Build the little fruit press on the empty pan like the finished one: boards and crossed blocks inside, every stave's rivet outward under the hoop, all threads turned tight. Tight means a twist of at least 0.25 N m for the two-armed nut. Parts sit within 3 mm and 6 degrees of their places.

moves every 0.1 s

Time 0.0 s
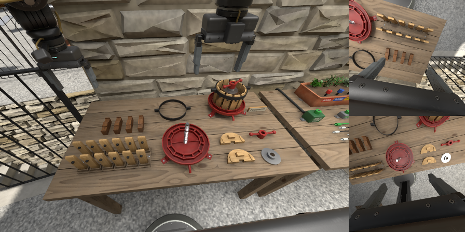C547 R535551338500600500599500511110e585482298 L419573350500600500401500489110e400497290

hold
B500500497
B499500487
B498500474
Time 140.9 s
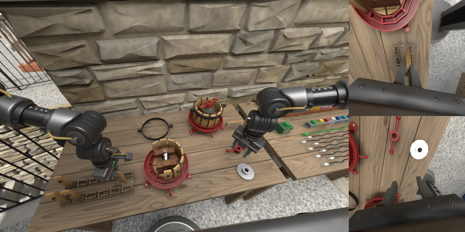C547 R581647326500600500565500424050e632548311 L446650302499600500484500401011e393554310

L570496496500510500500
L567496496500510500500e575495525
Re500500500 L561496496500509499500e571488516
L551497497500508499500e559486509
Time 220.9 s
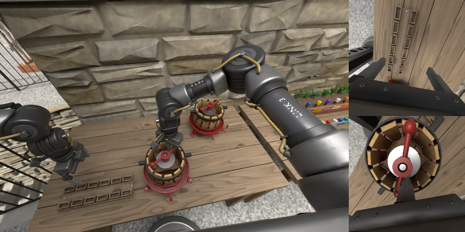C547 R499649331500600500411500545000e552549335 L407647306500600500483500598110e361550280

hold
hold
R500500500500500500500
hold
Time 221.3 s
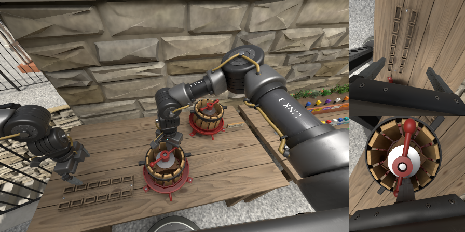C547 R499649331500600500410500545000e552549335 L407647306500600500483500598110e360550280

R502500499
R504500497
R506500496
R508500495
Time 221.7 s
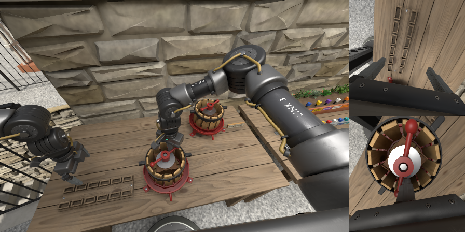C547 R500649330500600500411500545000e553549334 L408647306500600500483500598110e361550279

R508500495
hold
R507500496
hold
hold
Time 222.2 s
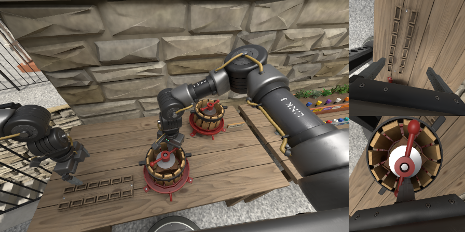C547 R501649330499600500411499545000e554549334 L408647306500600500483500598110e361550279

R501497499
R498492501
R504479501
R515468498500499499540
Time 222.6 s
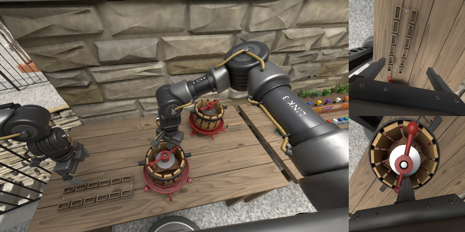C547 R501644331500600500411500545000e553546334 L407647306500600500483500598110e360550279

R537475497500500499540
R556489497500500500540e553488502
R567499497499500500540e562493500
R569502497499500500540e563495496 L501500501
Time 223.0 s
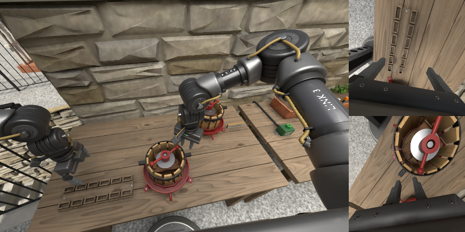C547 R522640329500600500410500544038e572540335 L407647306500600500483500598110e360550280

R569504497499500499540
R569506496500500499540
R567508495500500499540
R568508495500500499536
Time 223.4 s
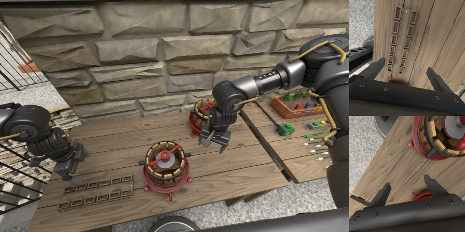C547 R546642328501600500410501545088e598541330 L407647306500600500483500598110e360550280

R568508496e564504473
R566508496e564509468
R558507496e557515467
R547505497
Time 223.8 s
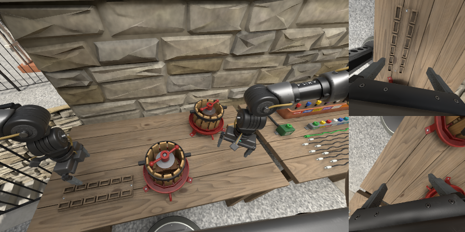C547 R572645326501600500410501544110e623545318 L407647306500600500483500598110e360550279

R534504498 L500500500
R521502499
R509501500
hold
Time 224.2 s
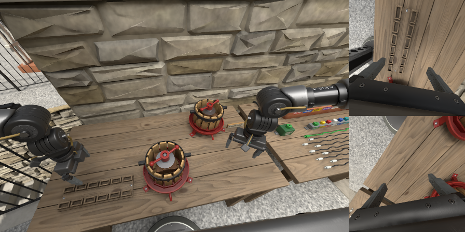C547 R582646326501600500410501544110e632547311 L407647306500600500483500598110e360550280

hold
hold
hold
hold
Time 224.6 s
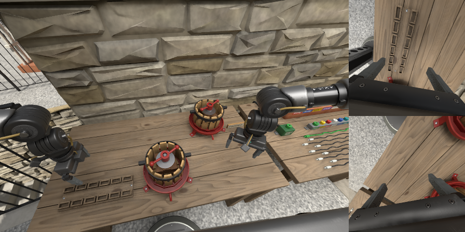C547 R582646326501600500410501544110e632547311 L407647306500600500483500598110e360550280

hold
hold
hold
hold
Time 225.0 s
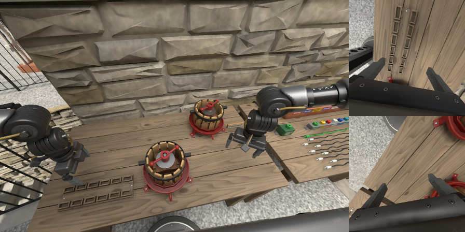C547 R582646326501600500410501544110e632547311 L407647306500600500483500598110e360550280

done
